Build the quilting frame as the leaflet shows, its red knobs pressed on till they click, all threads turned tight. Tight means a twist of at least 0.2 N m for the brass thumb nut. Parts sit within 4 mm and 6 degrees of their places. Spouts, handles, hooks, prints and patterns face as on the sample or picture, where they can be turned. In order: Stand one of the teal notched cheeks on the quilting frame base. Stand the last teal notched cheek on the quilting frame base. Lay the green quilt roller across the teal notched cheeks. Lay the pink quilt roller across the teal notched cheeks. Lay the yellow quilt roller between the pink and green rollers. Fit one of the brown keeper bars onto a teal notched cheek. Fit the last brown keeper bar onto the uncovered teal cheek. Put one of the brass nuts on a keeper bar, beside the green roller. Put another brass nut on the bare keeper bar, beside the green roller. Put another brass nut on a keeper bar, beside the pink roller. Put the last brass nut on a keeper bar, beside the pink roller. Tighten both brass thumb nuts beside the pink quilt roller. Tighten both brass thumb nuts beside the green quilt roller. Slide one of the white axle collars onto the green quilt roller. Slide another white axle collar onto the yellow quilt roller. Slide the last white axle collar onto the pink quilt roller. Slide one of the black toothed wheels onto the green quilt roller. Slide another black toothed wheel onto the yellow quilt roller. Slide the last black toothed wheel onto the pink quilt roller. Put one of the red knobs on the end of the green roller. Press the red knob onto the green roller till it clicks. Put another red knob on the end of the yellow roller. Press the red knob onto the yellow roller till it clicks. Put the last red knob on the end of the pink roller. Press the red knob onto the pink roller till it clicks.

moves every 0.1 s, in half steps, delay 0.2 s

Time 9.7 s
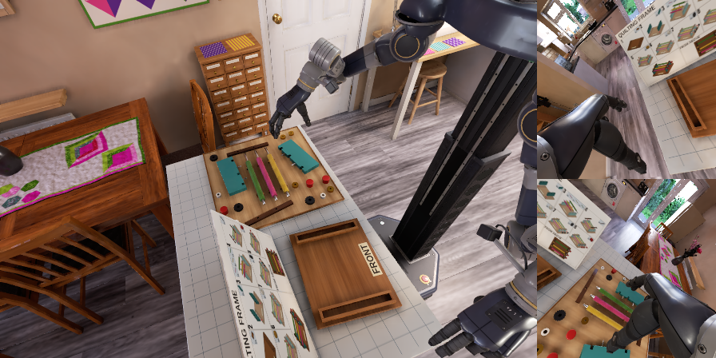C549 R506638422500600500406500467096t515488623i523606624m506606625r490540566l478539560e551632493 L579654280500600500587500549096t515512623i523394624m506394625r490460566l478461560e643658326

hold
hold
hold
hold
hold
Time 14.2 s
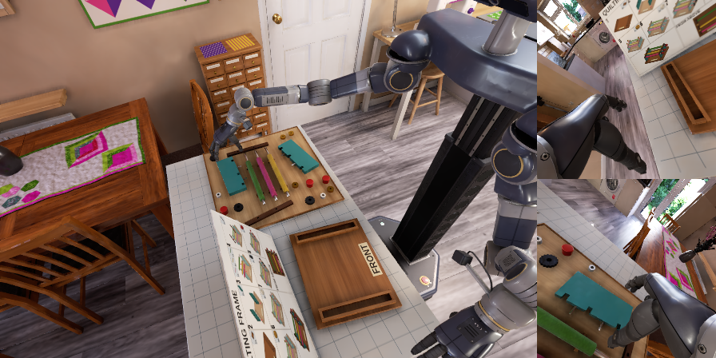C549 R440686450501600500408501462093t515493624i523600625m506600625r490540566l478539560e537645483 L579679280500600500587500549096t515512623i523394624m506394625r490460566l478461560e643683326

R498526501
R502512499
hold
hold
hold
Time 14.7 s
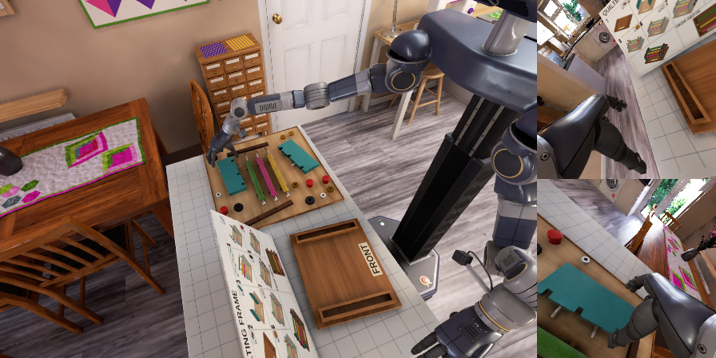C549 R435695452500600500408500462093t515493624i523600625m506600625r490540566l478539560e534645478 L579679280500600500587500549096t515512623i523394624m506394625r490460566l478461560e643683326

hold
R504498501
R506496500
hold
hold
hold
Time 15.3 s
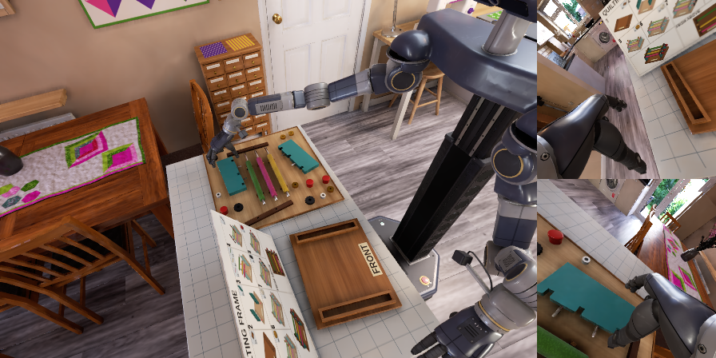C549 R435695452500600500408500462093t515493624i523600625m506600625r490540566l478539560e535646479 L579679280500600500587500549096t515512623i523394624m506394625r490460566l478461560e643683326

R502504501
R500512500
R500524500
R502532501e498502491
R502534499
R502530499t500504500i501496500m500496500
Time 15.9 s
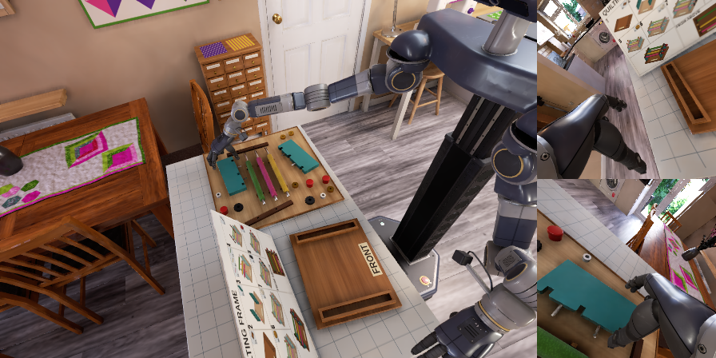C549 R435699451500600500408500462093t515493624i523600625m506600625r490540566l478539560e535646477 L579679280500600500587500549096t515512623i523394624m506394625r490460566l478461560e643683326

R504524501t500512500i501488500m500488500
R504514501t500512500i500488500m500488500
R502506501t500511500i500489500m500488500
Rt499500500i500499500m500497500
Rt501520500i499492500m500492499r500500498l501500498
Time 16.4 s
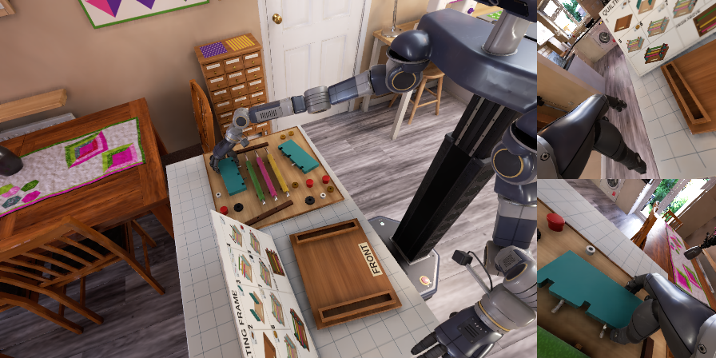C549 R435706451500600500408500462072t515502624i524590625m506590625r490540566l478539560e535648476 L579679280500600500587500549096t515512623i523394624m506394625r490460566l478461560e643683326

Rt502541494i499483499m500484497r500500497l501500497
Rt504555487i498475498m500476495r500500497
Rt504552487r500500497l501500497
Rt505553486i498472497m499473494r500500497
Rr500500497l501500498
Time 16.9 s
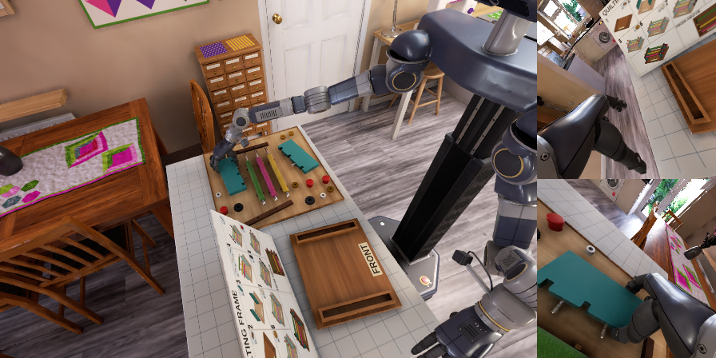C549 R435706451500600500408500462069t515505625i524588625m506589625r490540564l479539557e534648475 L579679280500600500587500549096t515512623i523394624m506394625r490460566l478461560e643683326

Rr500500497l500500498
hold
Rr500501497l500500498
hold
R504498501r500501498l500501498 Lt500496501i500507501m500504500
R504490501 L498498506496506499500t500488501i500515501m500512500
R504476499 L495494511490512497500i501514501m500512500
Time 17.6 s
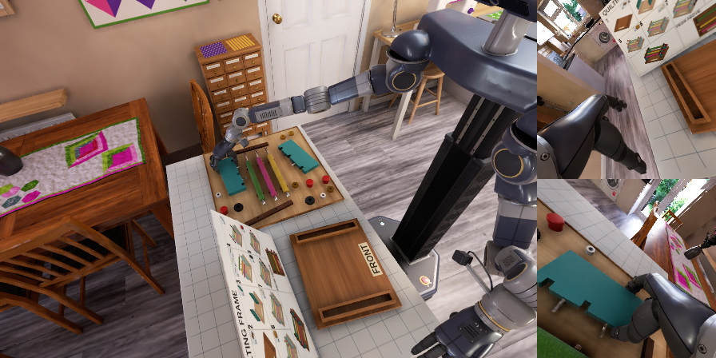C549 R435706451500600500408500462068t515505625i524589625m506589625r490541558l479540553e534648475 L579679280500600500587500549096t515511623i523396625m506395625r490460566l478461560e643683326

R505458495r500501499l500501499 L490490520484518498500t500487500i501511500m500512500
R510448486 L487490525480524496500t500488500i500511500m500512500
R525446463501498498500 L485490529479528494500t500487500i500511500m500512500
R542450441501498496500r499501499l500501500e506500516 L485490529477530493500t500487500i500511500m500512500
R552458426502498494500 L486492527476530495500t500489500i500511500m500512500
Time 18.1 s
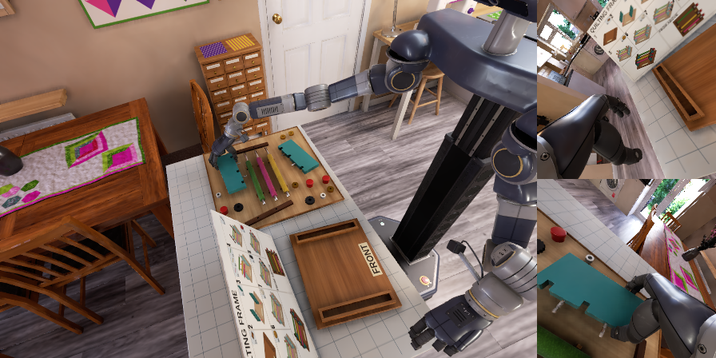C549 R438696448501600500408501461068t515505625i524589625m506589625r490542556l478541551e536647479 L576677285502599485595503532060t515491624i524418626m506415625r490460566l478461560e643683327

R557466418500498494500 L486492527476528495500t500490500i500506500m500510500
R558470413500498494500 L486492527476528495500t500498500i500504500m500505500
R560476413500498494500 L485494529476530495500t500498500m500503500
R560478413500500494500e493500481 L485494529479530494500t500499500i500503500l501500499
R560478413500500494500e488492478 L486494527479528494500t501489498i499506498m500506498r500500498l501500498
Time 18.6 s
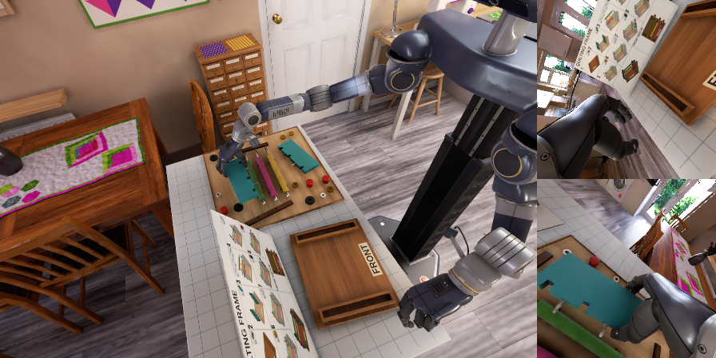C549 R453687425505600502409506460068t515505625i524589625m506589625r490542556l478542551e537650479 L571674292500592462600502503037t515480624i524428626m506428625r490460566l478461560e642684330

R558478413502498492500 L486494527476528495500t500497500i500501500m500502500r500500499l500500499e503500503
R558482415502498492500 L486496527476530495500t500501500i500498500m500499500r500500501
R560482415500498494500 L486496527476530495500r500500501l500500501
R560482413500498494500 L488496528477528493500
R560484413500498494500e485488452 L488496528477528493500
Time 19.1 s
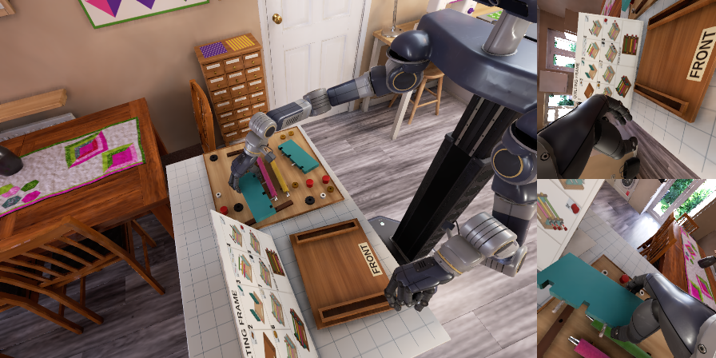C549 R469683401511599503409511459068t515505625i524589625m506589625r490542556l478542551e534649471 L566673299491582443597494476033t515477624i524429625m506429625r490460566l478461559e643685332

R560484413500498494500e484484448 L486496527478530496500
R560484413500498494500e485486442 L486498527478530496500
R560484415500498494500e487486436 L488498528476528495500
R560484415500498494500e490484433 L488498526477528493500
R557484417500498494500e495484432 L488498526477530493500
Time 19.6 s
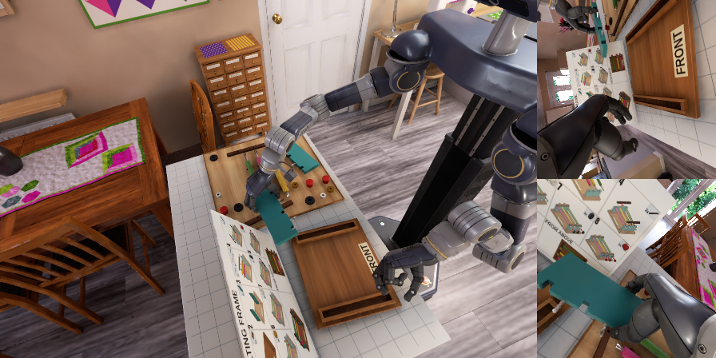C549 R485679377517598504411517458068t515505625i524589625m506589625r490542556l478542551e530645456 L561671306478569431586481454034t515478624i524429625m506429625r490460566l478461560e643686334

R551486425500498494500e497482437 L486498527476530495500
R544488440 L486498527478528496500
R531490459501500498500 L488498528479528494500
R519494476 L488498528477530493500
R509496490 L486500527476530495500
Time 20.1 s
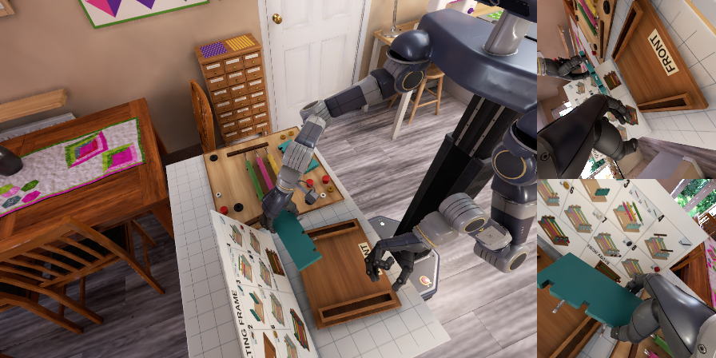C549 R497676359521598505412521457068t515505625i524589625m506589625r490542556l478542551e529642443 L557671312463556426572466439034t515478624i524429625m506429625r490460566l478461560e645685334

R502496499498500499500 L487500523478528496500
L494500515487516496500
hold
hold
hold
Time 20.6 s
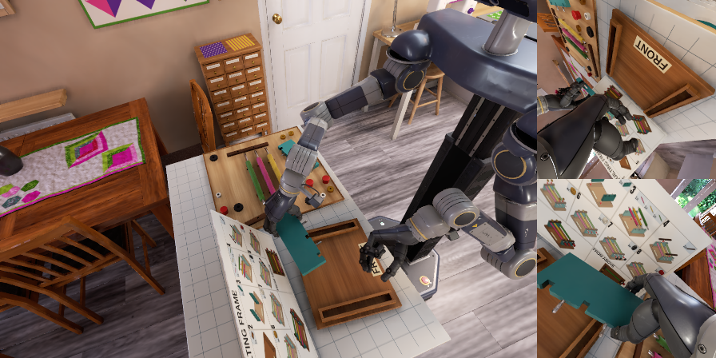C549 R498675357522598505412522457068t515505625i524589625m506589625r490542556l478542551e530641440 L553670317449545426556452432034t515478624i524429625m506429625r490460566l478461560e646683329

hold
L501498502
R501500504t503552485r500501500
hold
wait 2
L497500512490514499500
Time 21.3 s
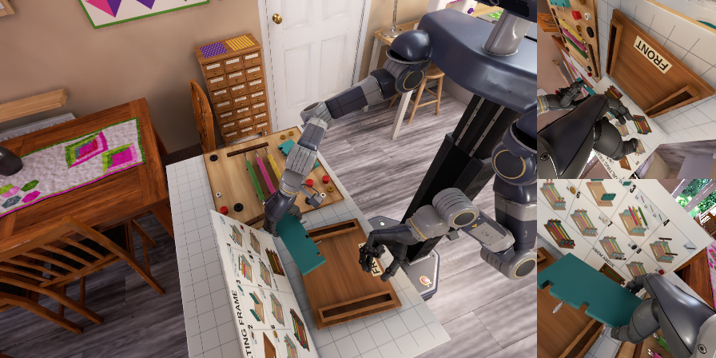C549 R498676357522598505412522457068t515505625i524589625m506589625r490543556l478542551e530641440 L553670317450545426556452432034t515478624i524429625m506429625r490460566l478461560e646683329

Rt504551487m500474494 L490500522480526496500
Rt504549488i498474497m500475495 L487500525476528495500
Rt503547489 L487500525477530493500
Rt503546489i498476497m499476495 L485500525477530493500
Rt503545490m499477495 L485500525476530495500
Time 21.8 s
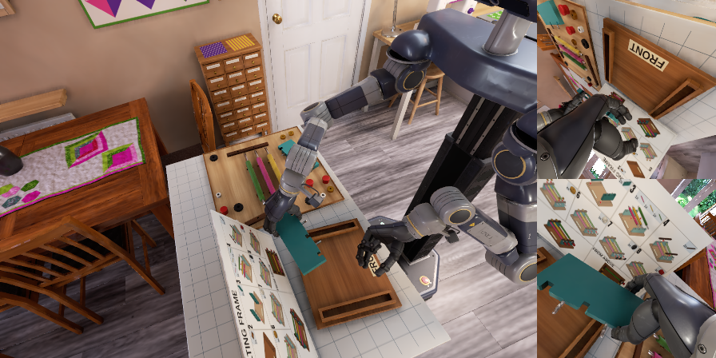C549 R498676357522598505412522457068t515505625i524588625m506589625r490543556l478542551e530641440 L551670321440538430545443431034t515478624i524429625m506429625r490460566l478461560e647681324

Rt503544491i499477498 L485500525476530495500
L485500525477528493500
Rt503543491m500478496 L485500523477528493500
L485500523476530495500
Rt504548489i498475497m500476495 L483500524476530495500
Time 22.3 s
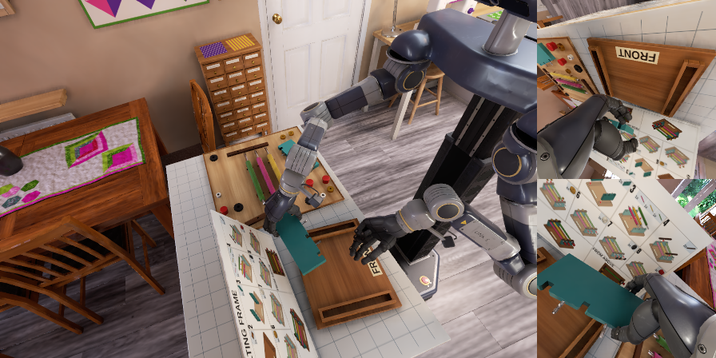C549 R498676357522598505412522457069t515505625i524588625m506588625r490543556l478542551e530641440 L545670327424527442522426437034t515478624i524429625m506429625r490460566l478461560e643676314

Rt504550488i498474497m499475495 L483502524476528495500
Rt504551487i498473497 L483502524477528493500
L481502524477530493500
L479500521476530495500
L479500521478528496500
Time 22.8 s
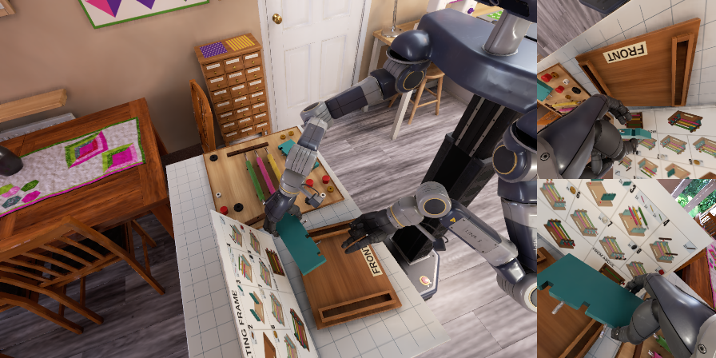C549 R498676357522598505412522457068t515505624i524588625m506588625r490543556l478542551e530641440 L540670334411521459502412452034t515478624i524429625m506429625r490460566l478461560e637670304

L479502523479528494500
L477502523477530493500
L473502523476530495500
L467504522476528495500e454474487
L461506520479524494500
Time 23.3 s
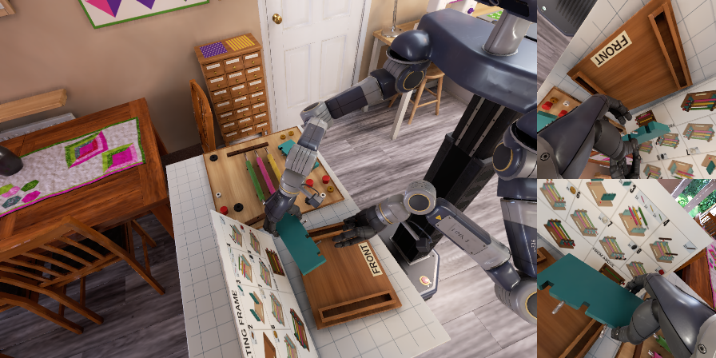C549 R498676357522598505412522457068t515505624i524588625m506588625r490543556l478542551e530641440 L533671340404519481486404474034t515478624i524429625m506429625r490460566l478461560e627661297

L456508516483522495500
L462506510
L474504505498504499500
L489502503
R503496503
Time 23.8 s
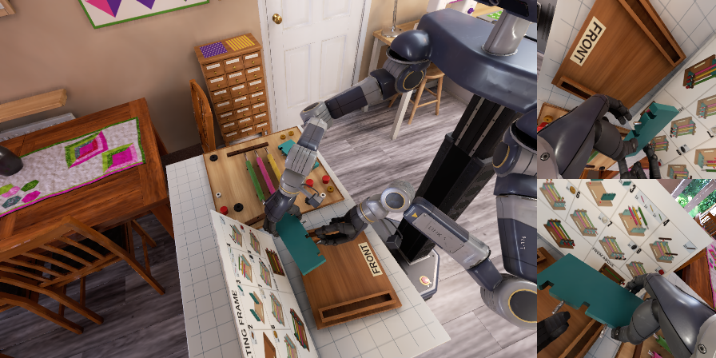C549 R498676357522598505412522457068t515505624i524588625m506588625r490543556l478542551e530641440 L522673345402522498479402494034t515478624i524429625m506429625r490460566l478461560e614655295

hold
hold
L495502503503500503500
L489508503507498504500
L483510501507498504500
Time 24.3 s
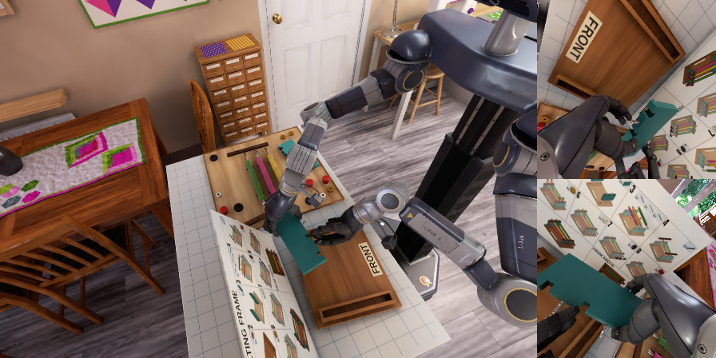C549 R498676357522598505412522457068t515505624i524588625m506588625r490543556l478542551e530641440 L520673346402522498478403494034t515478624i524429625m506429625r490460566l478461560e613655295

L477510502505498504500t500496500i500504500m500504500
L466508503t500495500
L462506504i500505500m500504500
L466504501t500496500i500505500m500504500
L477504502t500497500i500505500m500504500
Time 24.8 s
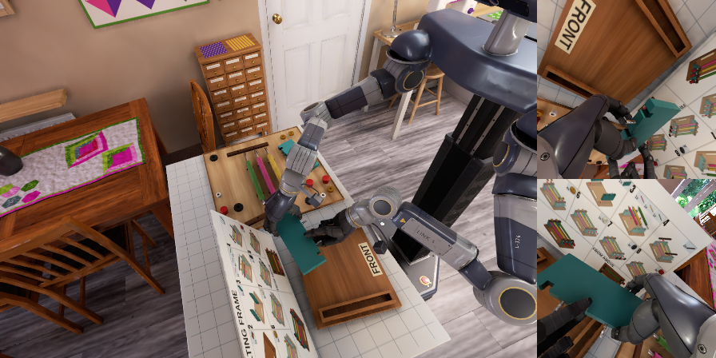C549 R498676357522598505412522457068t515505624i524588625m506588625r490543556l478542551e530641440 L514676346402519498482402489028t515475624i524432625m506432625r490460566l478461560e612656297

L489500501t500497500i500505500m500504500
Lt500497500i500505500m501504500
Lt500497500i500505500m501504500
Lt500499500i500501500m500504500
Lt500501500i500499500m500505500
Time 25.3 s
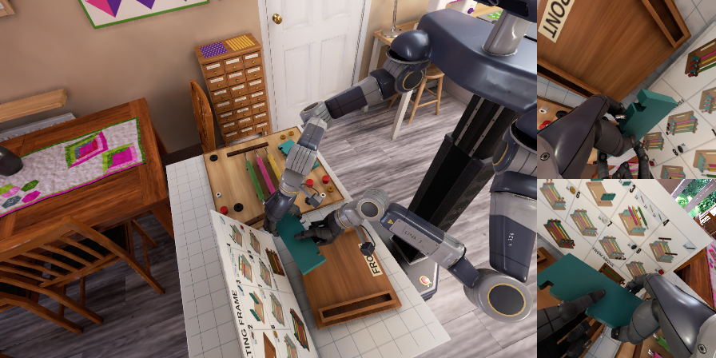C549 R498676357522598505412522457068t515505624i524588625m506588625r490543556l478542551e530641440 L508677346402519498482402489017t515470624i524439625m506438625r490460566l478461560e608655298

Lt500491497i499506498m499503498
Lt503472490i497515495m499511494r500500497l500500498
L501498502t505457478i496522490m499519489l501500497
Lt506455474i496524488m499521487r500500497
Li497525488m501522488r500500497l501499497
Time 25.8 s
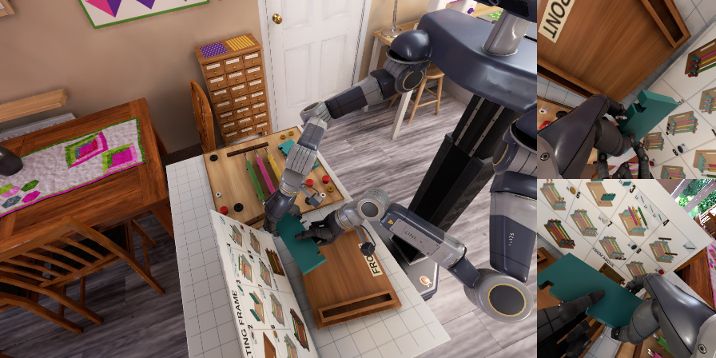C549 R498676357522598505412522457068t515505624i524588625m506588625r490543556l478542551e530641440 L508677346402519498482402489013t515468624i523441625m506441625r490460565l478461558e608655298

R502500501500500500500t504539494i499480499m500481497 Lr500500497
Rt501514500i500493500m500493500 Lt506457475r500500497l500500498
Rt500499500i500501500m500501500 Lr500500497l500500498
Rt500498500i500502500m500502500
Rt500498500i500503500m500503500 Lr500499497l500499498
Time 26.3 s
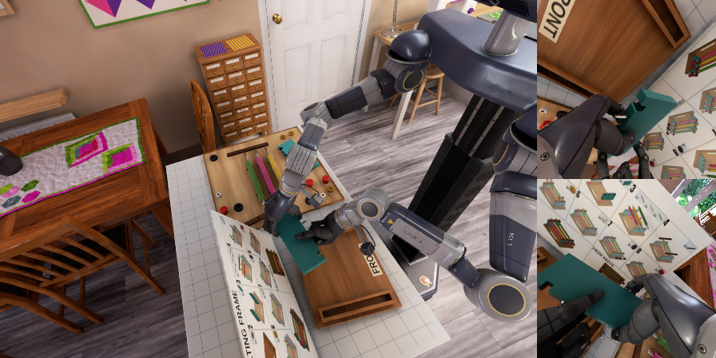C549 R498676357521598505412522457070t514504624i524588625m506589625r490543556l478542551e530641440 L508677346402519498481402489011t515467624i522441625m506441625r490460560l479460555e607655298

Rt500497499i500504500m500504500
Rt500491499i500510500m500510500r500498503l501498503
Rt501494500i500507500m500507500r500497504l500499503 Lm498522487r500499499l500499499
Rt501498501i500501500m500502500r500500505l501498505
Ri500497500m500497500r500500503l500499503
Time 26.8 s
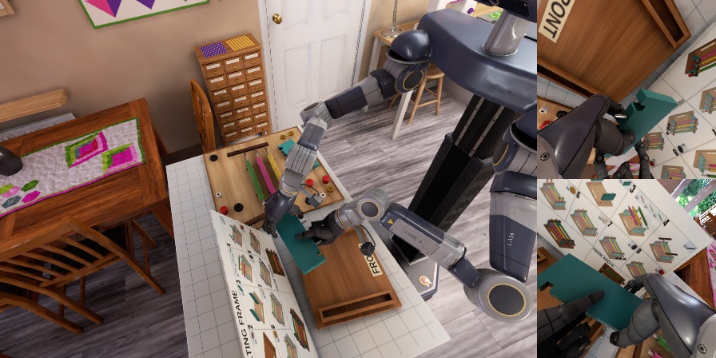C549 R498676357522597505412522457087t514496624i524598626m506597625r490542558l478541553e530641440 L508677346402519498481402489011t515467624i522441625m507441625r490459557l478459552e608655298

Rt500503500r500500502 Lr500499499
Rr500500502l500500502
Rr500500502
Rr500500502l501500502
Rr500500502
Rl501500501
hold
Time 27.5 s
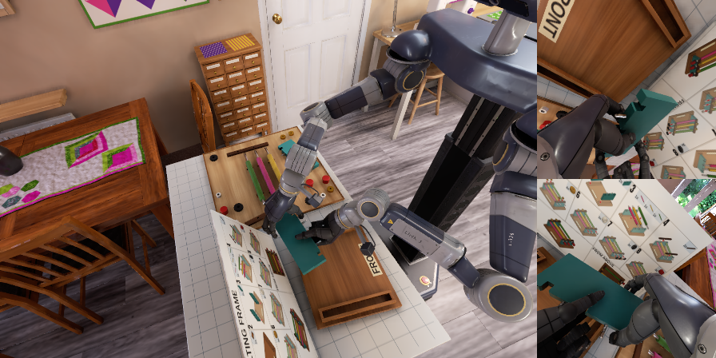C549 R498676357522597505412522457083t515498624i524596626m506596625r490541565l479539559e530641440 L508677346402519498481402489011t515467624i522441625m507441625r490458556l478458551e608655298

Rr500499501l500500501
Re490476507
Re481454515
R501496502e480446517
Re484446512
Re487444511
Re489440509
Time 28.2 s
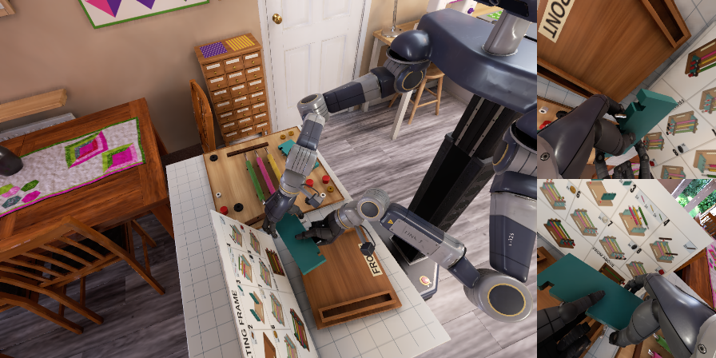C549 R498676357521598505412522457083t515498624i524596626m506596625r490540566l478539560e526633443 L508677346402519498481402489011t515467624i522441625m507441625r490458556l478458551e608656298

Re492438506
R501498502e496448501
Re499474498
Lt504458476r499499500
hold
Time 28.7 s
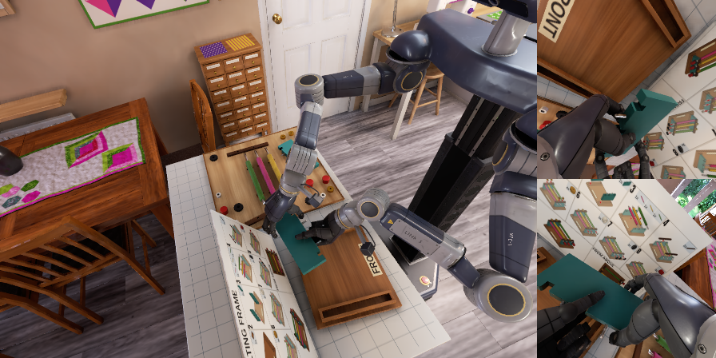C549 R498676357522598505412522457083t515498624i524596626m506596625r490540566l478539560e524618445 L508677346402519498481402489011t515467624i522441625m507441625r490458556l478458551e607656298

hold
R499488502
R498476501
R494462500
R494454500t500496500i500504500m501504500
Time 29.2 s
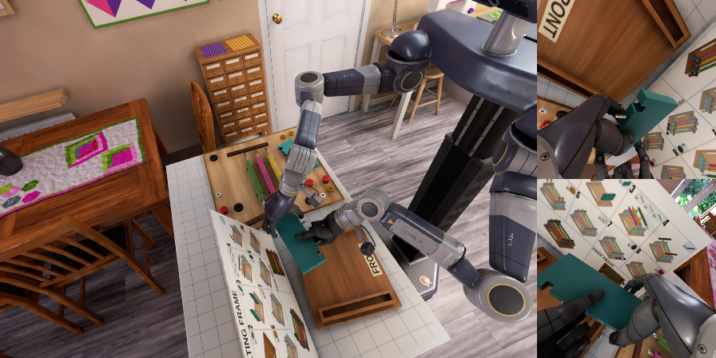C549 R498675357522597505412522457083t515498624i524596626m506596625r490540566l478539560e524616445 L508677346402519498481402489011t515467624i522441625m507440625r490457556l478458551e607656298

R496452513
R499460531499498502500m500504500e498474529
R508474559499498504500t500499500
R519488585498496506500 L501496502502500501500
R525502601498496506500 L497492503504496499500
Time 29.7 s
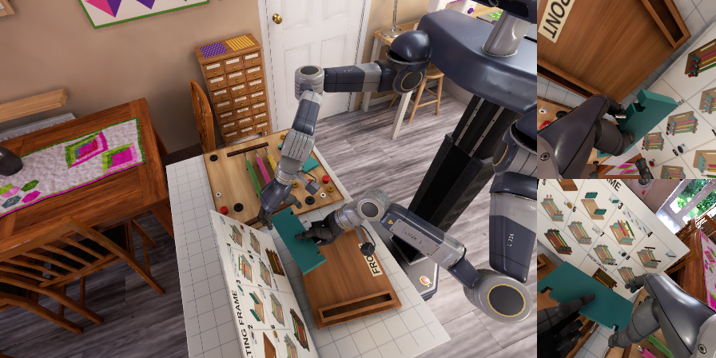C549 R497663361520598505412521456091t515494624i524600626m506600625r490540566l478539560e523610451 L508677345402519498481402489011t515467624i522441625m507440625r490457556l478458551e607656298

R526512605498496506500e514506610 L493488504507490496500
R528516606498496506500 L488482505514484494500
R529518604498496506500 L488478507522478490500
R529522604498496506500e543518606 L491476508524474488500
R529524602498496506500e551514604 L495476511524474490500
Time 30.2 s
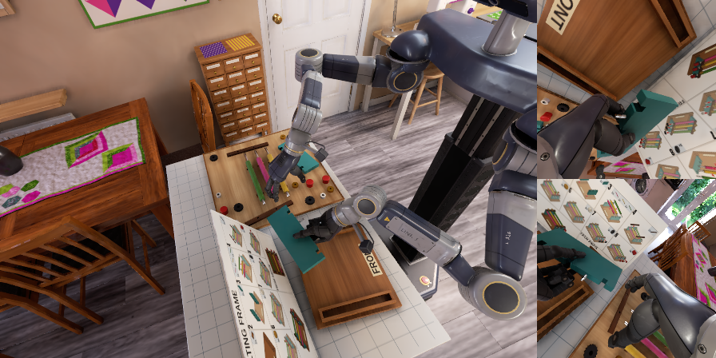C549 R503665389514599504413514453092t515494624i524600626m506600625r490540566l478539560e528612482 L506675346403523491479405478011t515467624i522441625m507440625r490457556l478458551e602655300

R531526602498496506500e563514599 L499478512524474490500
R531526602498496506500 L502482513524474490500
R530526600498496506500 L506484514524474490500
R530530600498496506500e599518584 L510486515524474488500
R530534600498496506500e610516575 L512488516524474488500
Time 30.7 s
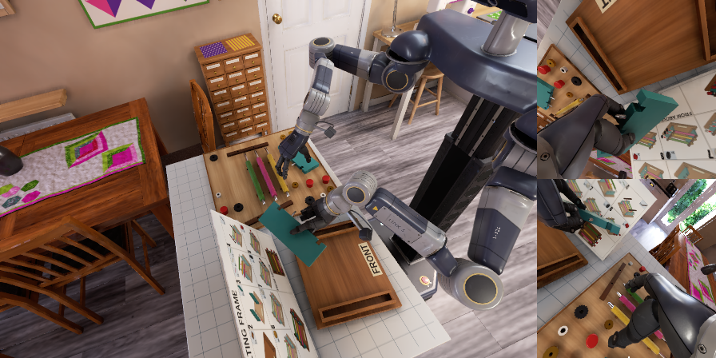C549 R510673417508600502414507449092t515494624i524600626m506600625r490540566l478539560e548618510 L505670349411537475478415452011t515467624i522441625m507440625r490457556l478458551e594654304

R528536598500496506500e616516567 L513490518524474490500
R529542596500496506500e620512553 L518494518524474490500
R527548589498498506500e614508537 L520496518524474490500
R522552569499498504500e588512521 L524496519524474490500
R514554546 L526498520524474490500
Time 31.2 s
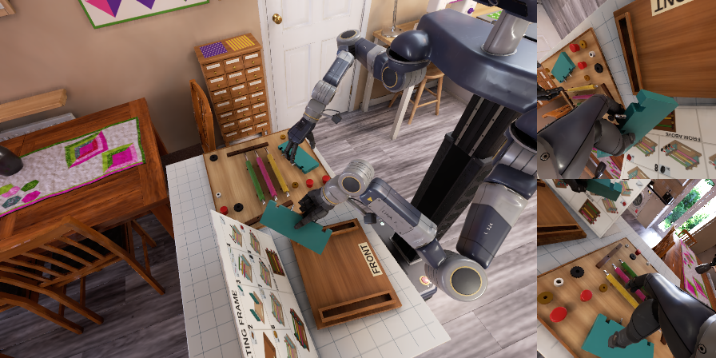C549 R517683444501600501416502446092t515494624i524600626m506600625r490540566l478539560e581621527 L509668353424554464484431429011t515467624i522441625m507440625r490457556l478458551e590655309

R506544523 L528502518524476488500
R502530507500500500500 L529504521524476488500
R502514501 L533506522524474490500
L538510521524474490500
L540514522524474488500
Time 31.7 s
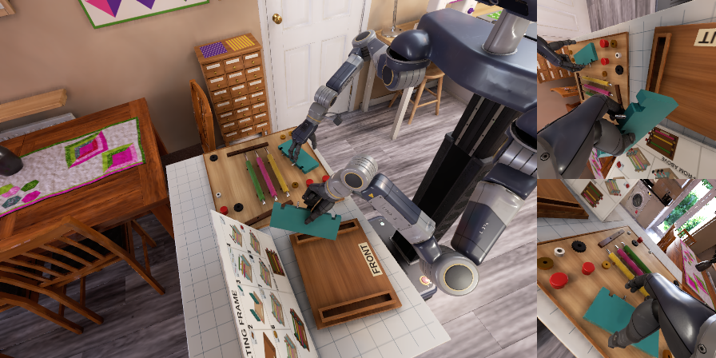C549 R519695452500600500416500445092t515494624i524600626m506600625r490540566l478539560e588625527 L515669358438568462496448414011t515467624i522441625m507440625r490457556l478458551e590658312

L543520523524474488500
R502498499 L545528523522474490500
L546538521522476490500
L535550516517484492500
L522556510509490496500
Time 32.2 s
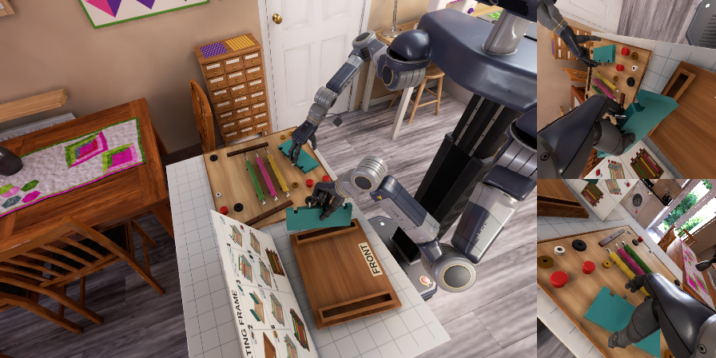C549 R520695452500600500416500445092t515494624i524600626m506600625r490540566l478539560e588626527 L528676366457584466516470406011t515467624i522441625m507441625r490457556l478458551e599670318

L513546504
L506528502
L502512499
hold
hold
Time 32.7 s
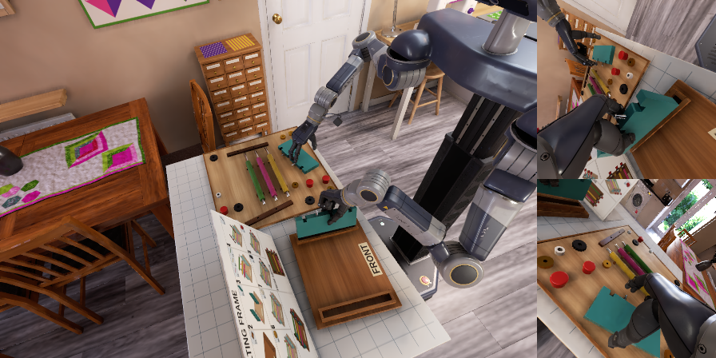C549 R520695452500600500416500445092t515494624i524600626m506600625r490540566l478539560e588626527 L532688368462587469521476405011t515467624i522441625m507441625r490457556l478458551e607676322

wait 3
R503498497 L503498497
hold
Lm498523486
hold
hold
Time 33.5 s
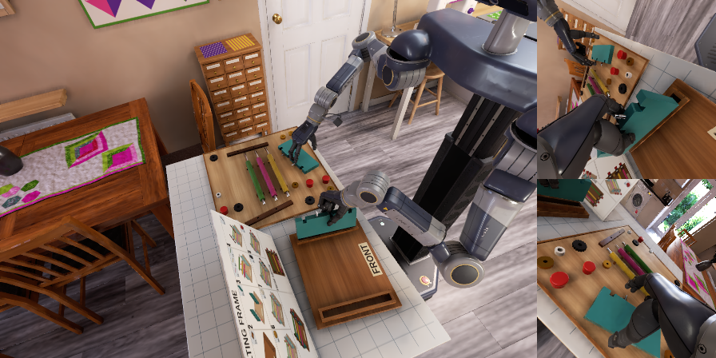C549 R520695452500600500416500445092t515494624i524600626m506600625r490540566l478539560e588626527 L532688368461587469521475405011t515467624i522441625m507441625r490457556l478458551e607676322

L502502499502498501500
L504504501504498501500
L504504501506498502500
L504504499505498504500
L504506499
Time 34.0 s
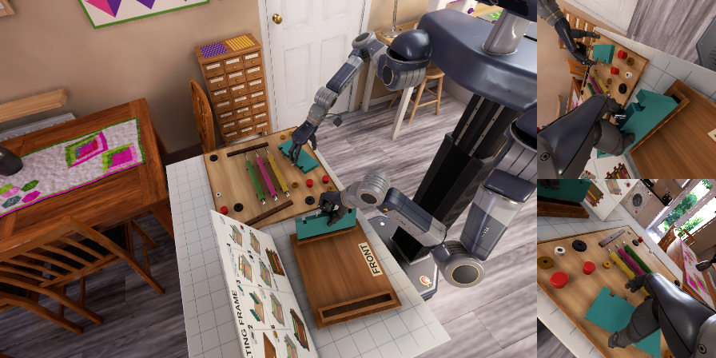C549 R520695452500600500416500445092t515494624i524600626m506600625r490540566l478539560e588626527 L532689368461587470522477405011t515467624i522441625m506441625r490457556l478458551e608677323

L504508499
L504506499
L504504499
hold
L504498499
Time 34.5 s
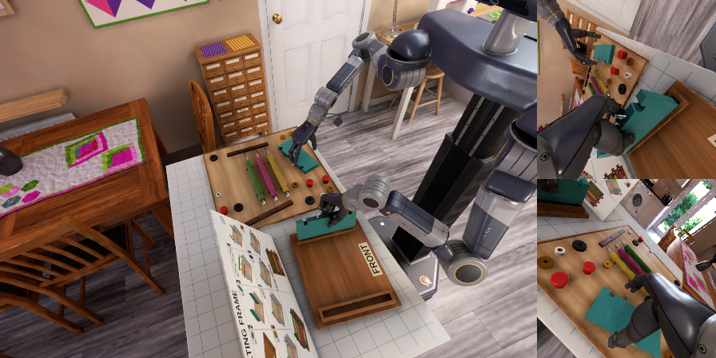C549 R520695452500600500416500445092t515494624i524600626m506600625r490540566l478539560e588626527 L532691368460587471523479405011t515467624i522441625m506441625r490457556l478458551e612679324

L504498499501500498500
L504500499501500496500
L502500501
L500500500
L501500502
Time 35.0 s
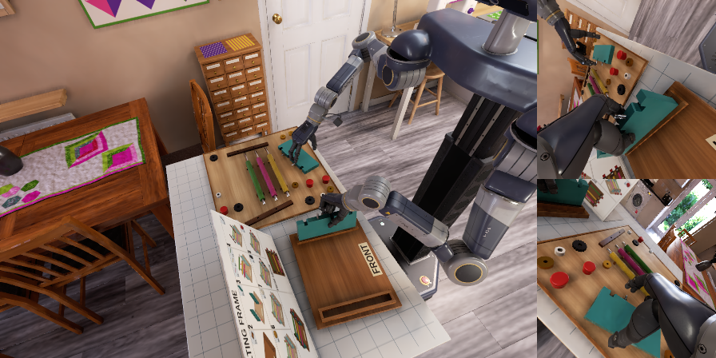C549 R520695452500600500416500445092t515494624i524600626m506600625r490540566l478539560e588626527 L533692368462588472523479405011t515467624i522441625m506441625r490457556l478458551e611679324

R502498499 L501498502
L501498502504500501500
L502496501508500500500
L504498495514500502500
L504498493517500505500
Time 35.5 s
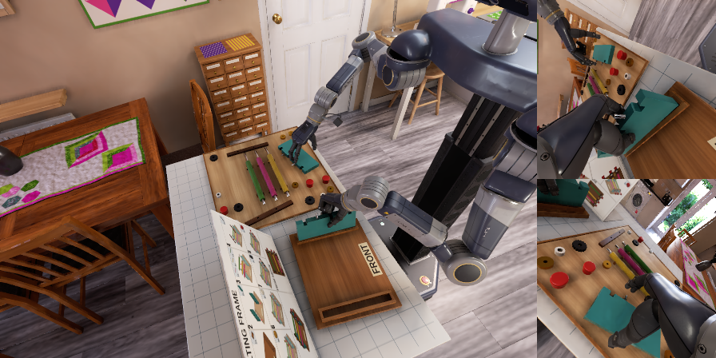C549 R520695452500600500416500445092t515494624i524600626m506600625r490540566l478539560e588626527 L532692368462589473523481405011t514467624i522441625m506441625r490457556l478458551e612679324

L507500491517500505500
L505500489517502505500
L503502490518502503500
L503504490514500502500t505458477i496525487
L502504492510498503500
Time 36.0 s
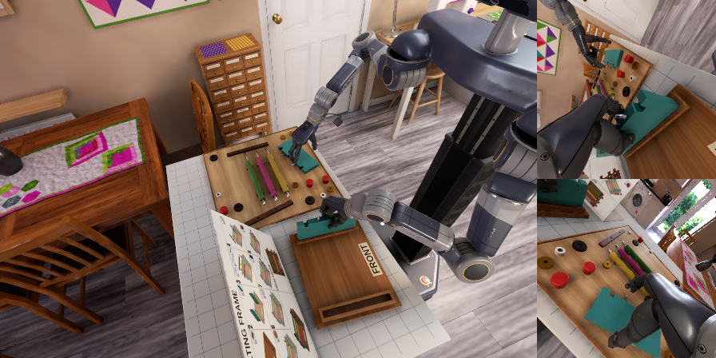C549 R520695452500600500416500445092t515494624i524600626m506600625r490540566l478539560e588626527 L533692367459590487523497403011t514467623i522441625m506441625r490457556l478458551e619683328

L504504495506500502500
Li494523489
hold
hold
Li495525488
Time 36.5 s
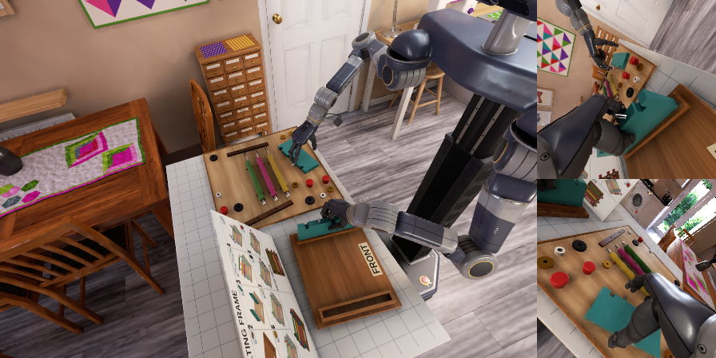C549 R520695452500600500416500445092t515494624i524600626m506600625r490540566l478539560e588626527 L533692366457590493523504403011t515467624i525442625m506441625r490457556l478458551e622684329

hold
L502508499
L502514499
L502520499
L502524499
L501526498
